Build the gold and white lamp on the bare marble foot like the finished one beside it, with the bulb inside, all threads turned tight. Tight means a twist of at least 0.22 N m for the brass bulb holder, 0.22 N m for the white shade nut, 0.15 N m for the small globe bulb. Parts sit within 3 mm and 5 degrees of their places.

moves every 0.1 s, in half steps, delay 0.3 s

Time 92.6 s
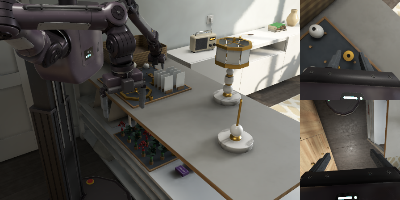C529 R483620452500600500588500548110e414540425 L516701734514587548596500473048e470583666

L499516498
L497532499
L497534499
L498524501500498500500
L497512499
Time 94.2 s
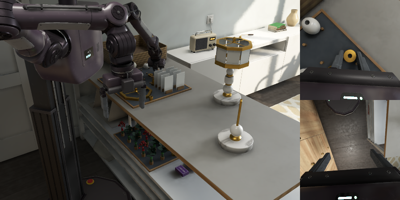C529 R483620452500600500588500548110e414540425 L516709734513587548596500474035e473590665

L536412433500510500500
L551420413500516500500e463454507
L557428403498520501500
L560436400498524501500
L560444397499526503500
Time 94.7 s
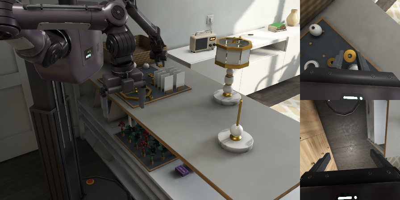C529 R483620452500600500588500548110e414540425 L521691726515587548595500469035e466575667

L561448394498526501500
L560450393498528501500
L561452390498530501500
L561456390498532501500
L560458388498532501500
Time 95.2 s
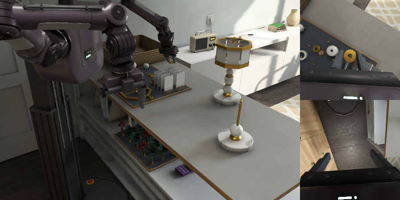C529 R483620452500600500588500548110e415540425 L538674698524587542586501448035e460569668

L562460387498532501500
L559462386498534501500
L556464384497534499500
L554466380497534499500
L551470379499534498500
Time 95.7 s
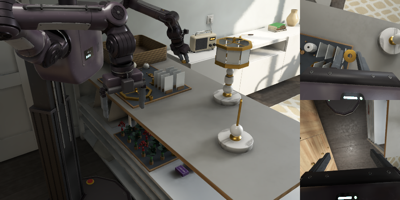C529 R483620452500600500588500548110e415540425 L555662667534588532566501425035e466574667

L547476377499534498500
L544480374499534498500
L539484374499534498500e566536458
L537488371499534498500e566530453
L537488371498532496500e565534444
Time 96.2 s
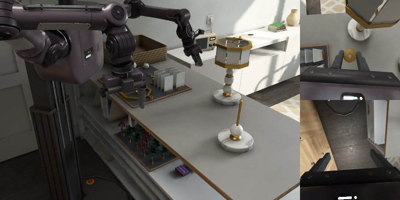C529 R483620452500600500588500548110e414540425 L571654634543589517538500407035e479586662

L535490372498530496500
L536488374501530497500
L536490374501528497500
L536490374501526497500
L535490375501524497500
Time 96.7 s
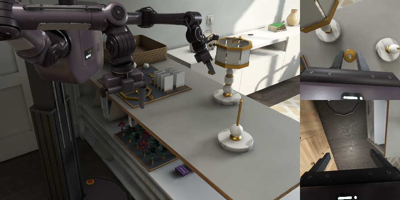C529 R483620452500600500588500548110e414540425 L583651598548588502507499400035e497596649

L533490380500522496500
L531492388498518496500
L528494401499514498500
L524496414500510500500
L519498426500508500500
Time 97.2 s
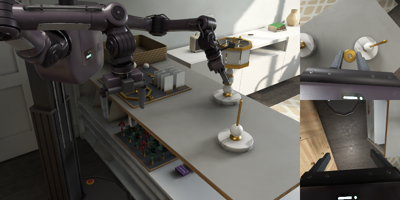C529 R483620451500600500588500548110e414540425 L593649563548587491482500402035e513599626

L517500439499504498500
L513502452
L510504467
L505506479
L501504493
